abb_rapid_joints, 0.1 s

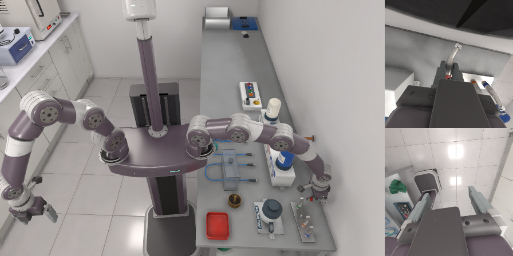R joints 44 17 18 108 0 37 -44, 318 -436 282, 0 0 -100, 0 -100 0, 94. L joints 74 73 11 52 -4 34 15, 210 733 76, 1 17 -99, 100 -8 -1, 18. Torso joints 876. Base. Camera 794 108 1197, -70 5 -71, 7 100 -1
T_ROB_R: MoveAbsJ [43.9,17.1,18.1,107.5,-0.1,37.3,-43.9], vmax, fine, tool0;
T_ROB_R: g_MoveTo 94.0;
T_ROB_L: MoveAbsJ [73.7,72.7,11.2,52.2,-4.0,34.2,14.7], vmax, fine, tool0;
T_ROB_L: g_MoveTo 18.1;
Set_torso [875.6];
Set_base [0.0,0.0,0.0];

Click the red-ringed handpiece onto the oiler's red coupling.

T_ROB_L: MoveAbsJ [73.8,62.0,12.5,59.6,-4.3,36.4,16.2], vmax, fine, tool0;
T_ROB_L: g_MoveTo 0.0;
Set_base [0.1,0.0,0.0];
